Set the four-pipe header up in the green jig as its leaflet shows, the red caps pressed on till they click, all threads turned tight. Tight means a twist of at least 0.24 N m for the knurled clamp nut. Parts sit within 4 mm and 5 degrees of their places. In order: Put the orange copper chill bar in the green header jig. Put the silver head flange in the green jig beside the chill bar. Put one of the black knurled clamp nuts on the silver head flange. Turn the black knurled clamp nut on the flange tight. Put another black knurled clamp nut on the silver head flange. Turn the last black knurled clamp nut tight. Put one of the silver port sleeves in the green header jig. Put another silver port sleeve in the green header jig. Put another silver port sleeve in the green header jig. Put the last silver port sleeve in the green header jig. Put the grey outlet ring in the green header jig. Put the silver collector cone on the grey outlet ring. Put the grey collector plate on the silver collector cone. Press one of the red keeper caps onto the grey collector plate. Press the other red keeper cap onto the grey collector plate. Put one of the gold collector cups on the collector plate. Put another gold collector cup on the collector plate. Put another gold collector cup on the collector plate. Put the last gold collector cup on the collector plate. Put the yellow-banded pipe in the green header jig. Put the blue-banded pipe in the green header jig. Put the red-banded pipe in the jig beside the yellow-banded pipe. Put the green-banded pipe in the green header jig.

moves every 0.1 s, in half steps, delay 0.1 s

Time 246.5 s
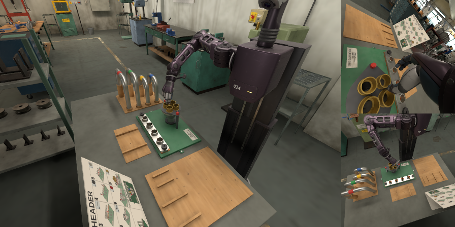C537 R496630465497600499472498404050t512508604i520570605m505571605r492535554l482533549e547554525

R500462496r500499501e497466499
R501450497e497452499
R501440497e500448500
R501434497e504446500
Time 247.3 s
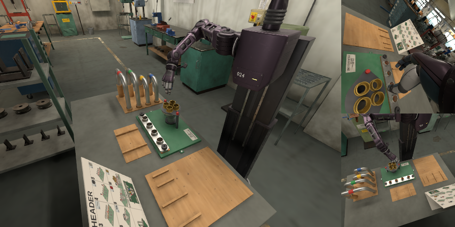C537 R496611465497600499472498404050t512508604i520570605m505571605r492534556l482533550e547536525

R500450496e497450499
R500452496e497452499
R501454497e500456500
R501452497e500454500
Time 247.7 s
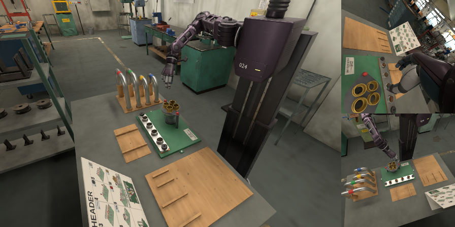C537 R496602465497600499472498404050t512508604i520570605m505571605r492534556l482533550e547526525

R501450497e500452500
R501454497e497452499
R501462497e493456500
R500476496e494472499
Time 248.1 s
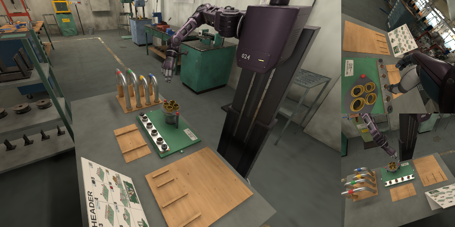C537 R496593465497600499472498404050t512508604i520570605m505571605r492534556l482533550e547517525

R500488496
hold
hold
hold
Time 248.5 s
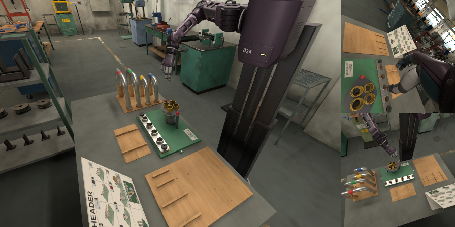C537 R496590465497600499472498404050t512508604i520570605m505571605r492534556l482533550e546515525

hold
B499499501
B495495505
B491490510
B486484515
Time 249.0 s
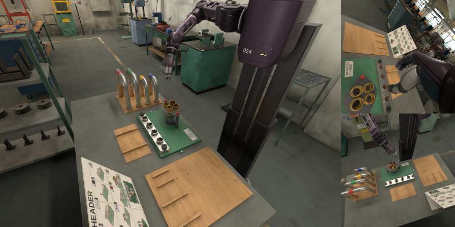C537 R496590465497600499473498404050t512508604i520570605m505571605r492534556l482533550e545515527

B481479520
B477474524
B473469529
B470465533
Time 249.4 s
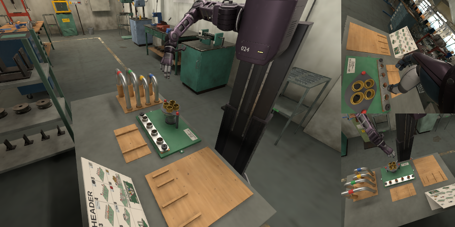C537 R493590472497600498478498402050t512508604i520570605m505571605r492534556l482533550e539515537

B466461537
B463457540
B460454544
B458450547
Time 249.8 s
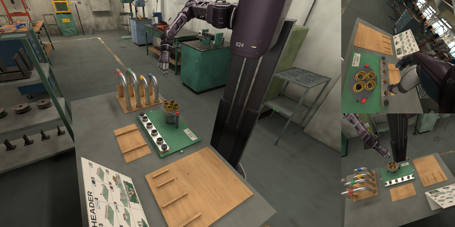C537 R489590482497600498490498401050t512508604i520570605m505571605r492534556l482533550e526515552

B456448549
B455446550
B453444552
B452443553
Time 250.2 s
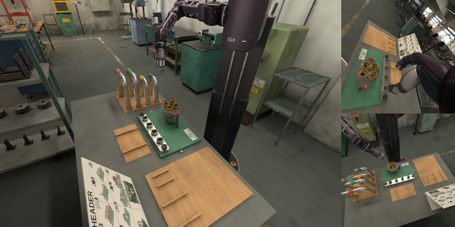C537 R482590494497600498504498400050t512508604i520570605m505571605r492534556l482533550e508515569

B452443553
B453443553
B453443553
B454445551
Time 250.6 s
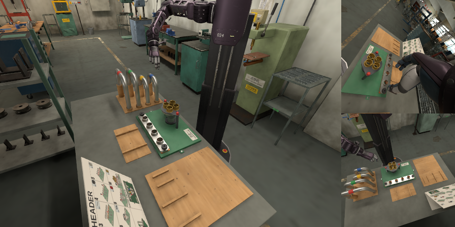C537 R472590506498600497520498402050t512508604i520570605m505571605r492534556l482533550e486515584

B454446550
B456449548
B458451546
B462455543
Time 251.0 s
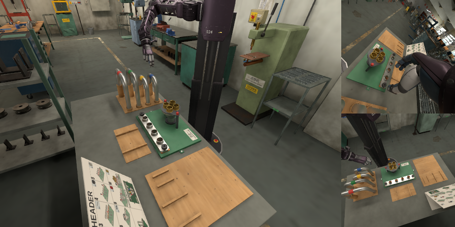C537 R461590516498600497534498406050t512508604i520570605m505571605r492534556l482533550e464515595

B464458540
B467462536
B471466532
B475471528
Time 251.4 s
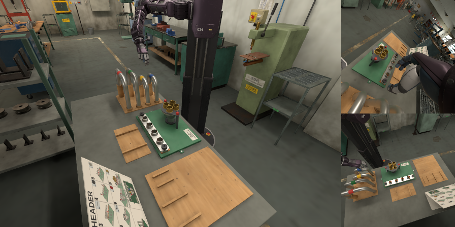C537 R452590522499600497544498410050t512508604i520570605m505571605r492534556l482533550e446515601

B479476523
B482481518
B487486513
B492491508
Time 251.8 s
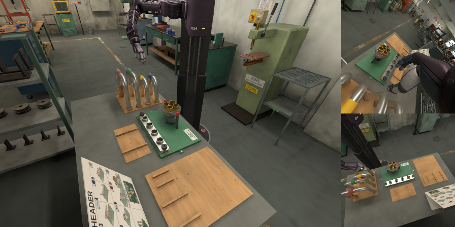C537 R446590525499600497550498413050t512508604i520570605m505571605r492534556l482533550e437515603

hold
hold
hold
hold
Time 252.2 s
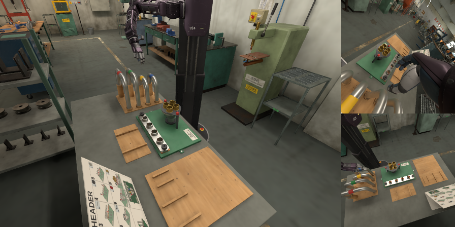C537 R445590526499600497551498414050t512508604i520570605m505571605r492534556l482533550e436515603

hold
hold
hold
hold
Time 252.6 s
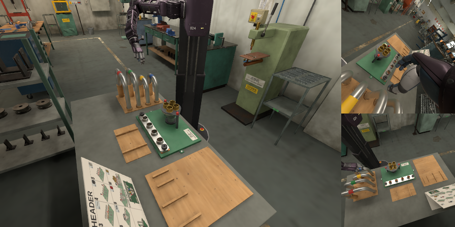C537 R445590526499600497551498414050t512508604i520570605m505571605r492534556l482533550e436515604

hold
Rt500499500i500501500
Rt500495501i499506501m500503500r500499504l500500501
Rt500489501i499512501m500509501r499501521l501498512
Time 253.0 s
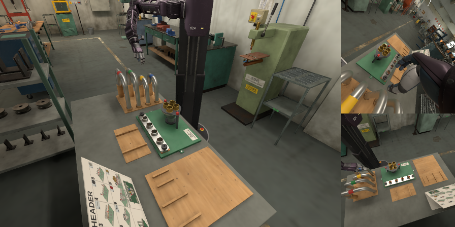C537 R445590526499600497551498414050t512508605i520571606m505571605r492534556l482533550e436515604

Rt500485499i498516499m499515500r498523542l499508532
Rt500486498m498515500r498552541l495535539
Ri499506498m499510499r499552525l493553525
Rm499505499r500531506
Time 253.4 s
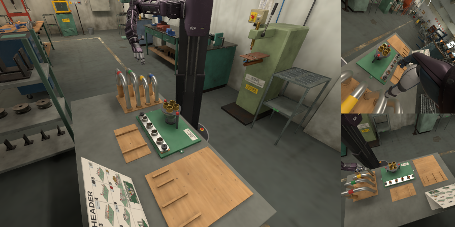C537 R445590526499600497551498414081t512492604i518587605m504587606r490566603l479551589e436515604

Rr500513498l499523495
Rr500507498l500510495
R504506502501492502500t500516501i500489500m500488500r500492499l501491503
R505516508502478503500
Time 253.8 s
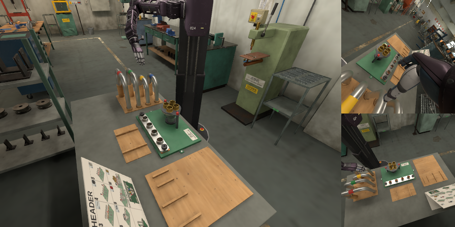C537 R445590526499600497551498414081t512490603i518586605m503589605r490588602l476586587e436515603

R506522513503466508500t500514501i500490500m500488500r500488500l501492504
R508524516503460508500t500501500i500502500m500499500
R510524515503460508500t501506500i500497500m500496500r500495500l500498500
R512524516503460508500t500503500m500495500
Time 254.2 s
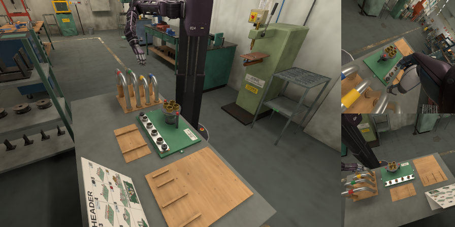C537 R446595529495600497569502428061t512504605i518577606m503577605r490575602l477576591e435518601

R512524516504460510500i500497500m500495500l500498500
R511524517505460508500i500501500m500499500
R511524517504460507500t500505500i500498500m500499500
R511524517504460507500t500499500m500499500
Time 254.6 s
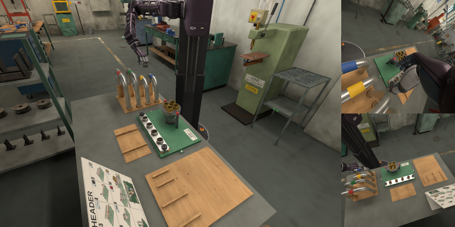C537 R448599532490599498585507449053t512508605i518574606m503573605r490572602l477573591e433518597

R512524519503460508500t500503500i500499500m500498500
R511524517504460510500t500498500i500499500m500499500
R509524518504460510500t500498500e492506479
R509526518503460508500
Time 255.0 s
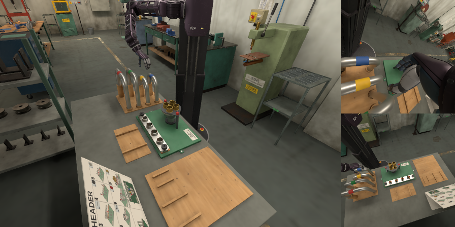C537 R449604536486599497596513474050t512509605i518572606m503571605r490572602l477573592e431519593

R509526518503460508500
R506528517504460507500
R503528517505460508500e485496457
R502530518504460510500e484492453
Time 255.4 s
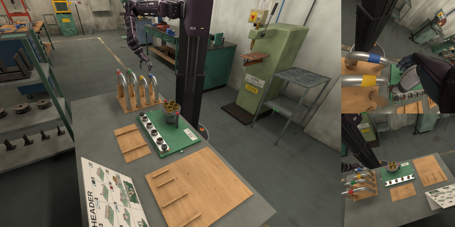C537 R450610540482598494598518501052t512508605i518571606m503571605r490572602l477573592e429519587

R498532515503460508500e483490451
R494536516503460508500e486498447
R486538516503460508500e487502449
R482538513504460510500e491508451
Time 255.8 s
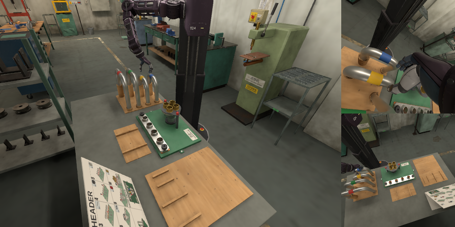C537 R449617543479597490593523527052t512507605i518571606m503571605r490572602l477573592e426518577

R485530510504468507500
R493516504
hold
hold
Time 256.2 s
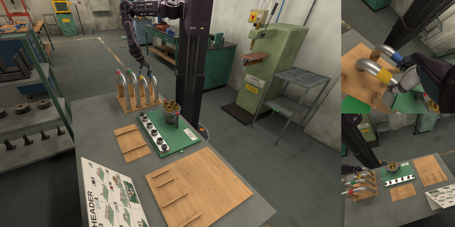C537 R446622544477597488586526544052t512507605i518571606m503571605r490572602l477573592e425519572

hold
hold
R500526500498498501500
R498550501498496501500t500504500i500496500m500495500r500495500l500494500
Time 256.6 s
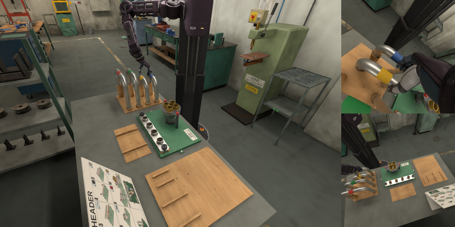C537 R446622545477597488586526544052t512507605i518571606m503571605r490572602l477573592e425520571

R498554501
R502540499500498500500i500495500m500495500r500495500l500495500
R503524501t500504500i500495500m500495500r500495500l500495500
Rt500504500i500495500m500495500r500495500l500495500
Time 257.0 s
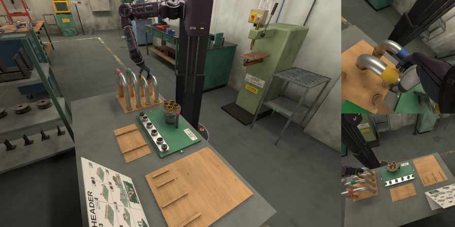C537 R445631545477597487585526545043t512511605i518567606m503566605r490567602l477567592e425524563

R503502501t501500500i500495500m500495500r500495500l500495500
Rt500499500i500494500m500495500r500495500l500495500
Ri500494500m500495500r500495500l500495500
Ri500494500m500495500r500495500l500495500
